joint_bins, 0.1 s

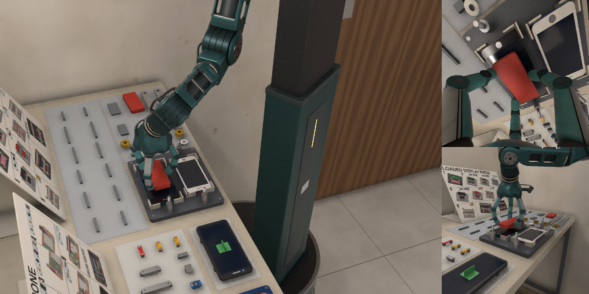R joints -100 20 68 -39 -97 -79, 80 403 56, 0 0 -100, -100 5 0, 66, tips 0 -44 152, 30 17 153, -39 22 153. Torso joints 825. Base. Camera -661 1200 1030, 43 -64 -63, -82 -58 3

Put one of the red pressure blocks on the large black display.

128 128 125 128 132 129 89 128 128 128 128 128 128 128 128 128 128 128 128 128
